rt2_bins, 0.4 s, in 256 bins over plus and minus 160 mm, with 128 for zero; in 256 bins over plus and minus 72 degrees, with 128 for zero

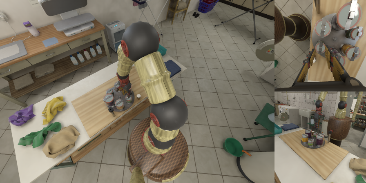R 472 -58 181, 0 0 -100, 98 21 0, 37. Camera 32 150 1007, 42 -31 -85, -59 -80 0

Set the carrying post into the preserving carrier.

0 122 153 136 128 129 155 145
